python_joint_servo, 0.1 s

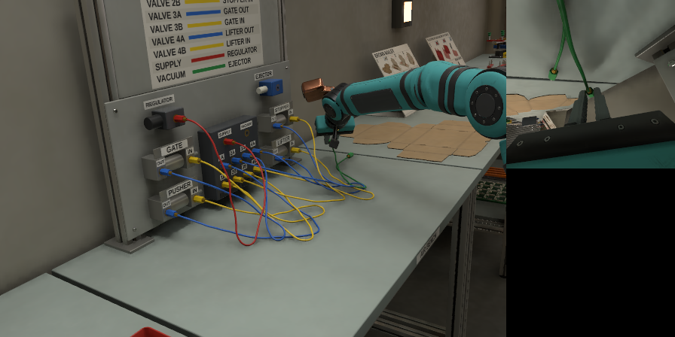R joints -2 27 75 -26 34 36, 1080 -26 62, 70 -23 -68, 31 95 0, 14. Camera -236 702 472, 90 -31 -31, -35 -93 -7
arm.servo_j([-0.028, 0.478, 1.317, -0.454, 0.591, 0.624])
arm.gripper.move(0.014)

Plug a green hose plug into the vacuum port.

arm.servo_j([-0.026, 0.394, 1.329, -0.329, 0.631, 0.452])
arm.gripper.move(0.000)
